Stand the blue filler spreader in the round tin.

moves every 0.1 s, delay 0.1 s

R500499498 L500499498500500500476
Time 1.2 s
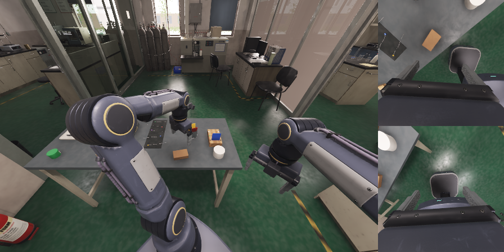C541 R570613307500600500570500429110e568539230 L493624368500600500570500429110e462541300

L505500502500498500500
L514501508501495500500
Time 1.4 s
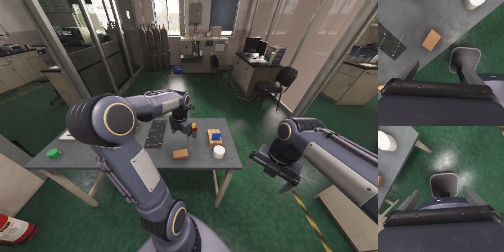C541 R570613307500600500570500429110e568539230 L494624368500600500571500430108e463541300

L525502516501490500500
L535503523502486499500
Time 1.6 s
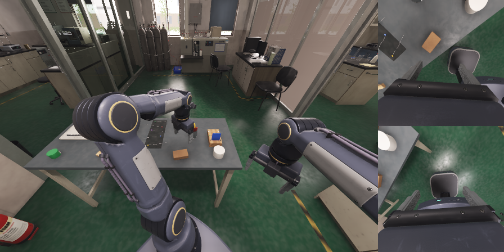C541 R570613307500600500570500429110e568539230 L499625371500600501576500435086e465541305

L542504527502484499500
L544505528502483499500
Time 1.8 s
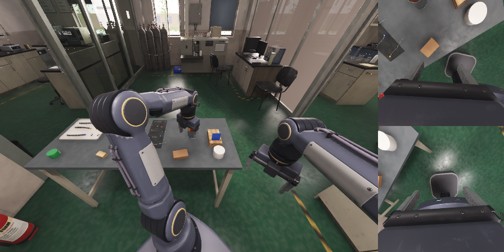C541 R570613307500600500570500429110e568539230 L507626377501600502583501444086e469543312

L544505528503482499500
L544505528503482499500
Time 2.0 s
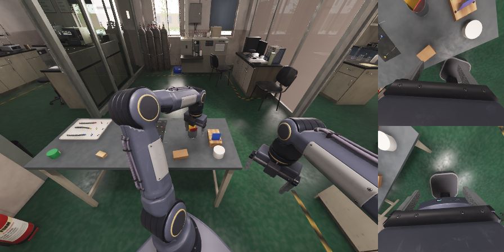C541 R570613307500600500570500429110e568539230 L516627383501600503589501455086e474545319

L543505528503483499500
L542507528502483499500
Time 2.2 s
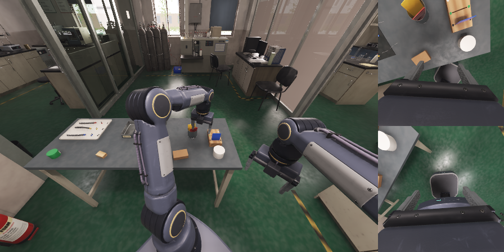C541 R570613307500600500570500429110e568539230 L525628389501600505594501466086e481548325

L543509529502482499500
L543511529503482499500
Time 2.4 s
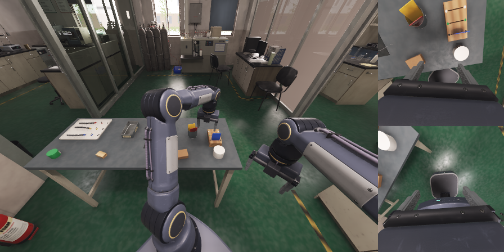C541 R570613307500600500570500429110e568539230 L534630396500600506598501479086e489552331

L540514527503484499500
L537518525502487499500
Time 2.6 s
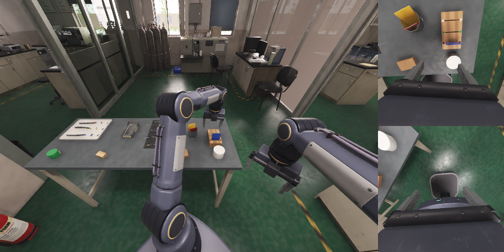C541 R570613307500600500570500429110e568539230 L543633401500600507600501491086e496557336

L529521520502491499500
L516520512
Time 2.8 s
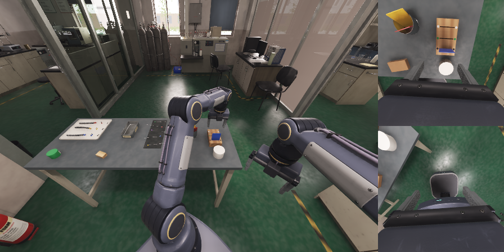C541 R570613307500600500570500429110e567539229 L550638406500600508600501498086e503563340

L506513505501499500500
L501505501
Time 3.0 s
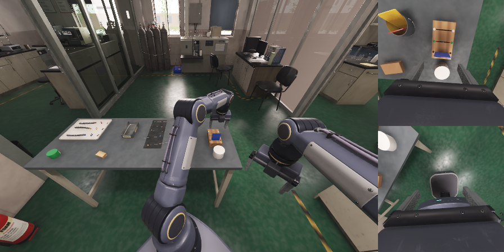C541 R570613307500600500570500429110e568539229 L551641408500600508600501499086e505565342

hold
hold
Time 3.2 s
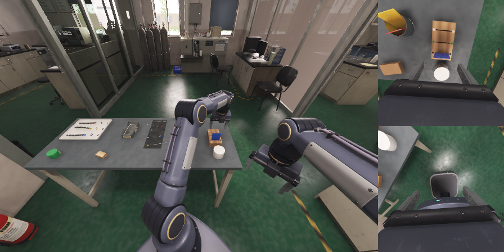C541 R570613307500600500570500429110e568539229 L551641408500600509600501499086e505565342

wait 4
L499498498
hold
L500498498
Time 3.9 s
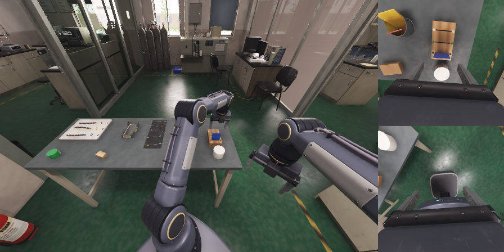C541 R570613307500600500570500429110e568539229 L551641408500600509600501499086e505565342

hold
hold
L500507499
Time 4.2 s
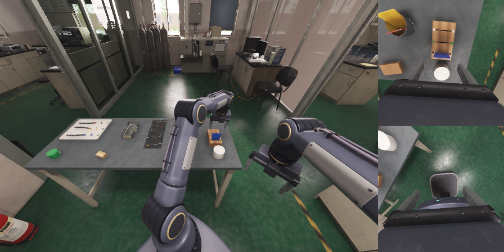C541 R570613307500600500570500429110e568539230 L551641408500600509600501499086e505565342

L501518500
L501530502500499499500
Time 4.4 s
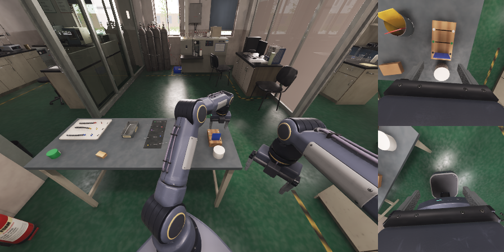C541 R570613307500600500570500429110e568539230 L551644408500600509600501499086e505566342

L502538503
L501535502
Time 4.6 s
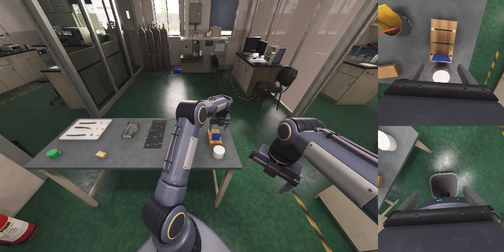C541 R570613307500600500570500429110e568539230 L552653409500600509600500500086e506569345

L500524501
L500511500
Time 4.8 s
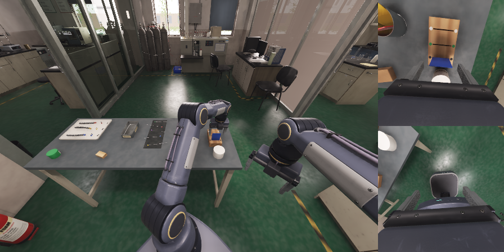C541 R570613307500600500570500429110e568539229 L552658409500600508600500500086e507571346

L500503499
hold
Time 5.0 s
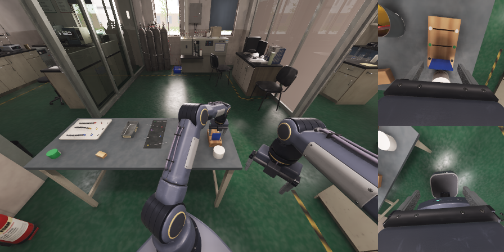C541 R570613307500600500570500429110e568539229 L552660409500600508600500500086e508572346

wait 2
L500499499500500500460
L500499499500500500460
L500499498500500500460
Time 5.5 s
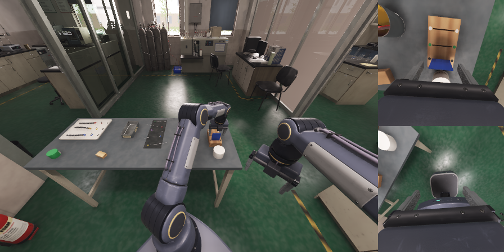C541 R570613307500600500570500429110e568539229 L552660410500600508600500500086e508572346

hold
L500498499501500500460
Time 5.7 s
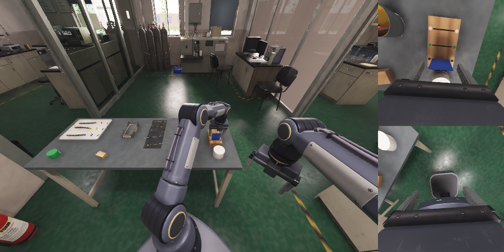C541 R570613307500600500570500429110e568539229 L552660409500600508600500500069e507572346

L500499499501500500460
L500499499500500500490
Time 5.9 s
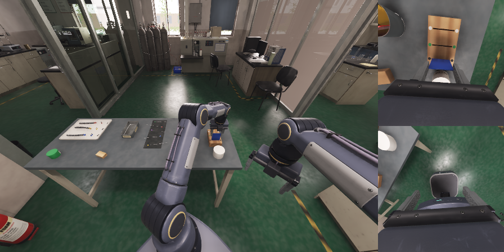C541 R570613307500600500570500429110e568539229 L552660409500600509600500500059e508572346

L500499499500500500490
L500496499500500500490
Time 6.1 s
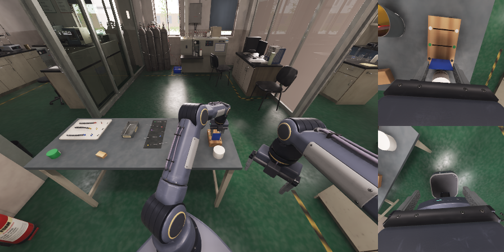C541 R570613307500600500570500429110e568539230 L552660409500600509600500500059e508572346

L500488499
L500477499
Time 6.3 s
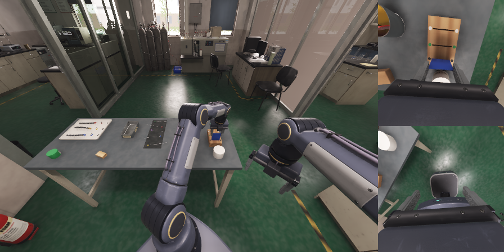C541 R570613307500600500570500429110e568539229 L552659409500600509600500500059e507571346

L500467499
L497462500500499500500
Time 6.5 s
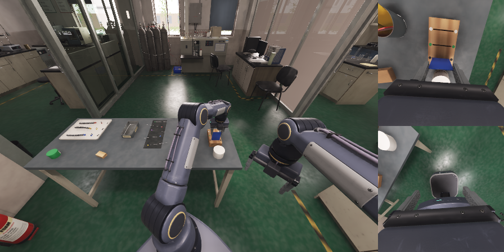C541 R570613307500600500570500429110e568539229 L552653410500600509600500500059e507569344

L489456504501495500500
L478456509501491500500
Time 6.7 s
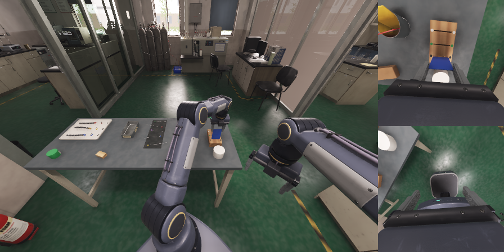C541 R570613307500600500570500429110e568539229 L551645410500600509600500501059e505566343

L465466516501490500500
L455478523501489501500
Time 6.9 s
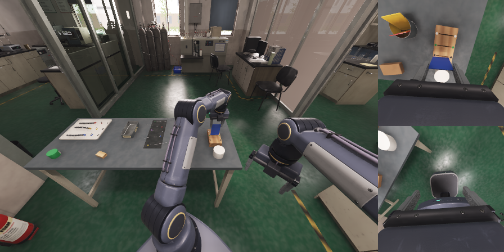C541 R570613307500600500570500429110e568539230 L546636413500599510600499509059e502565342

L451491525500489501500
R500500499 L450497525501489501500
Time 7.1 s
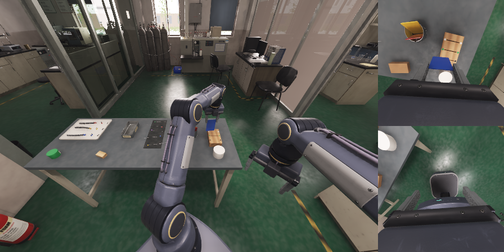C541 R570613307500600500570500429110e568539230 L536633418498599510599500516059e499565344

L448501525501489500500
L453502523501490500500
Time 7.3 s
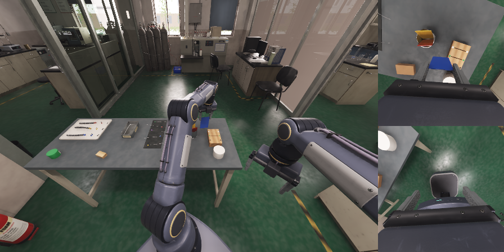C541 R570613307500600500570500429110e568539229 L526633423497599510597500524059e496567346

L463501518501493500500
L474500512
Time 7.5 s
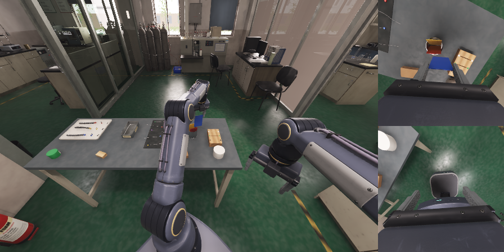C541 R570613307500600500570500429110e568539229 L516634428497599510595500531059e493569348

L487499505
hold
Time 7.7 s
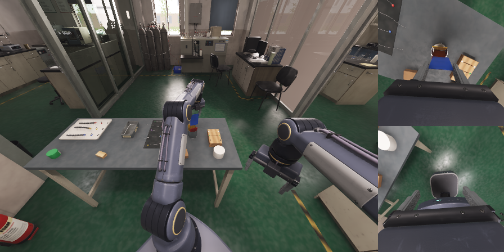C541 R570613307500600500570500429110e568539229 L511634431497599511595500532059e492570349

hold
hold
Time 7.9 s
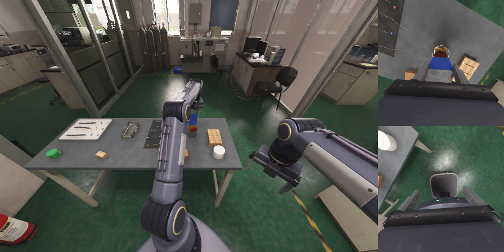C541 R570613307500600500570500429110e568539229 L511634431497599511595500532059e492570349

hold
L499510499
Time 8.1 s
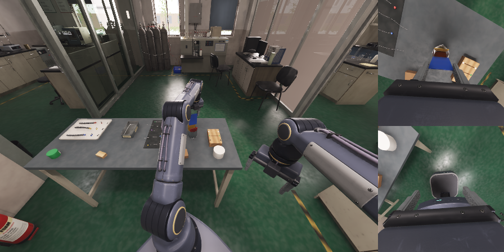C541 R570613307500600500570500429110e568539229 L511634431497599511595500532059e492570349

L499523500500499501500
L499535501
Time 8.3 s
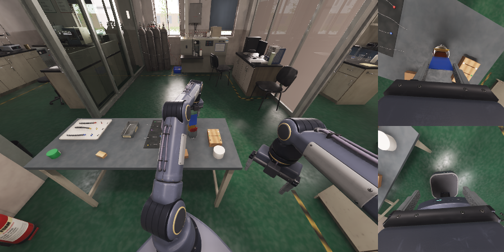C541 R570613307500600500570500429110e568539230 L511638431496599511595500532059e492571350

L499540500e498512509
L499540499
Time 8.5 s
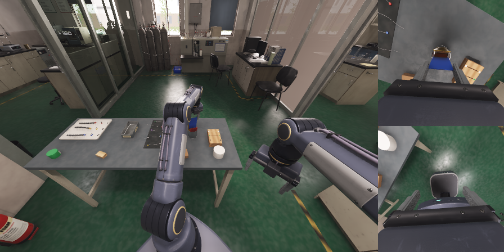C541 R570613307500600500570500429110e568539229 L511647432495599510594501533059e492574351

L500534499
L501527499
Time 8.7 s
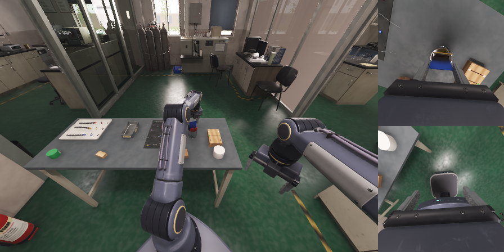C541 R570613307500600500570500429110e568539229 L511655432496599511594501533059e492576353

L500519499
L500513498
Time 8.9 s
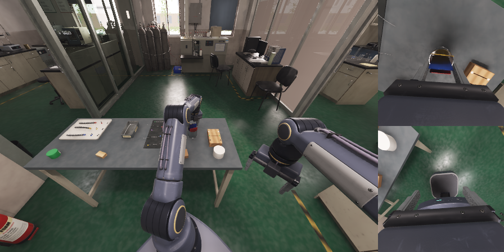C541 R570613307500600500570500429110e568539229 L511659432496599511595501533059e492577353

L500509499
L500504499
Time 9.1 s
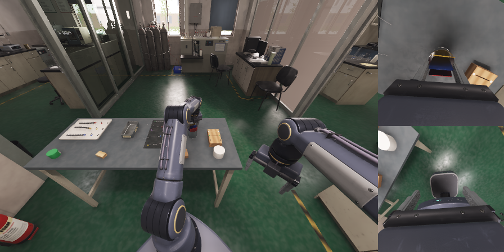C541 R570613307500600500570500429110e568539229 L511662432496599511595501533059e492578354

hold
hold
